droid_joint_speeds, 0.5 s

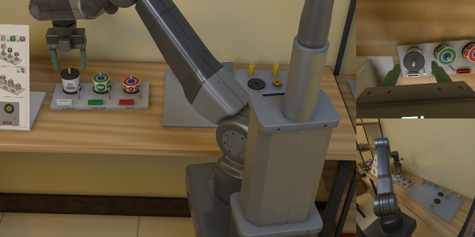R joints -45 58 51 0 70 51, 576 427 103, 0 1 -100, -11 -99 -1, 74. Torso joints 442. Base. Camera -807 298 975, 77 -12 -62, -14 -99 1

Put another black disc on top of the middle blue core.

[0.20, -0.38, 0.66, 0.00, -0.28, -0.20, 0.33, 0.000, 0.000, 0.000, 0.000]
